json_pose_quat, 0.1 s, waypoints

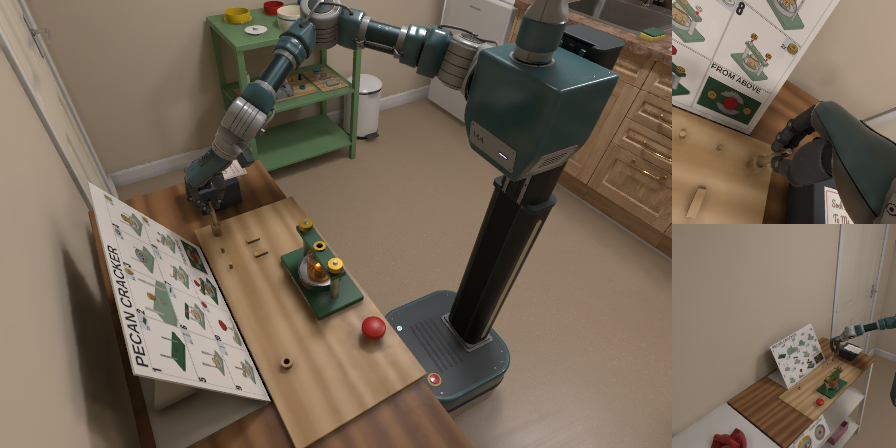R 665 -235 104, 1 -1 -100, 99 -12 1, 4, tips 15 37 124, 24 54 125, 6 57 125, -10 40 62, -21 39 56. Base. Camera 728 528 746, -32 -64 -70, -90 44 2
{"arm": {"position": [0.665, -0.235, 0.104], "rotation": [0.006, 0.748, 0.663, 0.002], "gripper": 0.004, "thumb": [0.015, 0.037, 0.124], "index": [0.024, 0.054, 0.125], "middle": [0.006, 0.057, 0.125], "ring": [-0.010, 0.040, 0.062], "little": [-0.021, 0.039, 0.056]}, "base": [0.000, 0.000, 0.000]}

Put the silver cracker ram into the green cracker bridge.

{"arm": {"position": [0.659, -0.228, 0.152], "rotation": [0.001, 0.749, 0.663, 0.004], "gripper": 0.001, "thumb": [0.016, 0.044, 0.122], "index": [0.023, 0.052, 0.125], "middle": [0.006, 0.053, 0.124], "ring": [-0.010, 0.040, 0.060], "little": [-0.021, 0.040, 0.054]}, "base": [0.000, 0.000, 0.001]}
